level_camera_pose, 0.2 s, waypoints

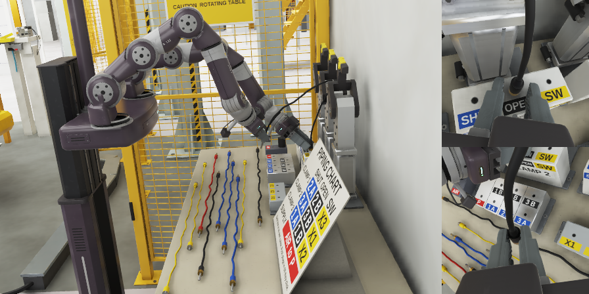R 104 487 1560, 41 72 56, 51 33 -79, 14. L 275 567 1665, 69 63 -37, -47 -1 -88, 28. Base. Camera 702, -3 31 95, 100 8 0
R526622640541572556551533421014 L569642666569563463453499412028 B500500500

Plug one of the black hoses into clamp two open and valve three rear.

R526622640540574554551531420000 L565639667568564463453499412025
